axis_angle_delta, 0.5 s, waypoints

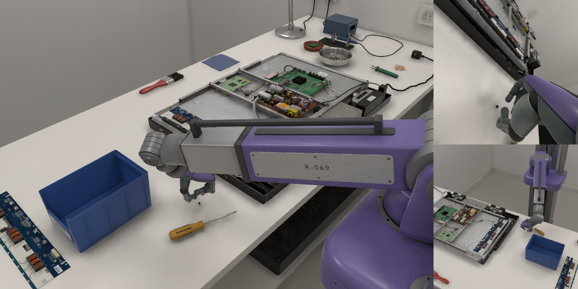R 553 111 828, -17 9 -98, -15 -99 -6, 0, tips 17 34 104, 19 61 104, 6 36 86, -9 31 79, -18 32 70. Camera -45 626 1596, 57 -56 -59, -71 -70 -2

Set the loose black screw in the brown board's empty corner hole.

position: -0.1 0.1 -1.7; rotation: 0.21 0.84 -0.50 13.7; gripper: 0.1; thumb: 0.0 0.0 0.0; index: -0.1 0.1 0.0; middle: 0.0 0.0 0.0; ring: 0.0 0.0 0.0; little: 0.1 0.0 0.0
